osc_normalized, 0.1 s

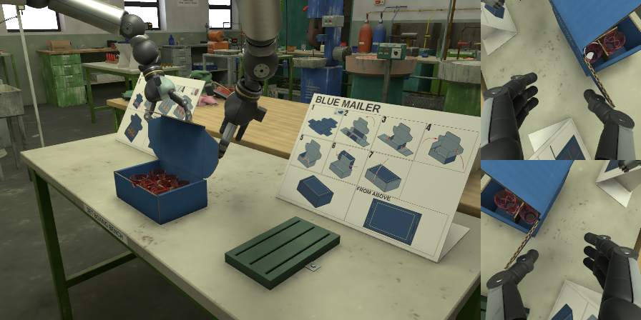R 582 -140 945, 1 50 -87, 83 48 29, 74, tips 0 -46 144, 23 45 147, 0 45 147, -23 45 147. L 587 104 944, 0 -50 -87, -82 50 -28, 75, tips 0 47 145, 23 -45 147, 0 -46 147, -23 -45 147. Base. Camera -26 -822 1220, 65 68 -33, 72 -69 -1

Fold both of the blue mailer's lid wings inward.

[0.000, 0.000, 0.000, 0.000, 0.000, 0.000, -0.19, 0.000, -0.005, 0.007, 0.000, 0.000, 0.000, 0.000, 0.000, 0.000, 0.000, 0.000, 0.000, 0.000, 0.000, 0.000, 0.000, 0.000, 0.000, -0.20, 0.000, 0.000, 0.000, 0.000, 0.000, 0.000, 0.000, 0.000, 0.000, 0.000, 0.000, 0.000, 0.000, 0.000, 0.000]
